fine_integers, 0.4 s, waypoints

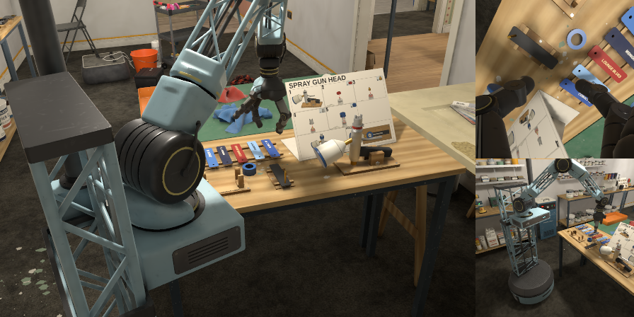R 602 443 988, -1 -1 -100, -33 94 0, 60, tips 0 -42 175, 30 125 157, 0 41 178, -30 125 157. Base. Camera -149 -696 1628, 42 76 -49, 87 -50 -4
60240,44324,98821,5280,-30855,62,6021,0,-4227,17544,3034,12497,15670,0,4125,17838,-3034,12497,15671,0,0,0

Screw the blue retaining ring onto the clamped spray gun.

54901,47266,93772,17011,-26291,-108,5964,0,-4264,17547,3034,12513,15625,0,4114,17845,-3034,12567,15658,12,0,8
